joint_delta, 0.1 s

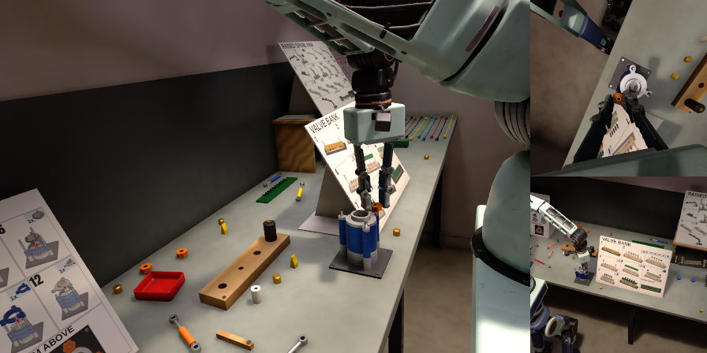R joints -16 56 -84 130 65 65 124, 270 -263 128, 0 1 -100, 77 64 0, 25. Torso joints 392. Base. Camera 112 389 411, 50 -80 -31, -86 -49 -12

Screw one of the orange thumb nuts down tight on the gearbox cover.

R497503498501498498505475 B500500500
